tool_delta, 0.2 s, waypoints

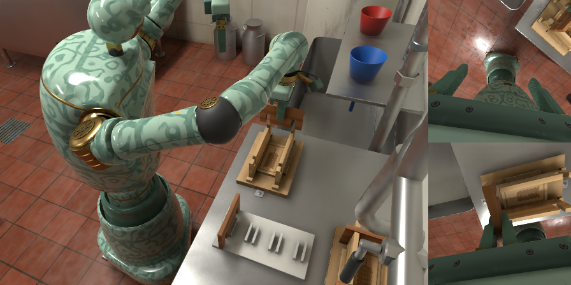R 158 615 699, 1 100 0, -39 0 -92, 10. L -2 459 873, 0 100 0, -2 0 -100, 110. Base. Camera 758, -4 72 70, 100 6 0

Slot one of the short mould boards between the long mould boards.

R500503514500500500490 L500500500 B500500500
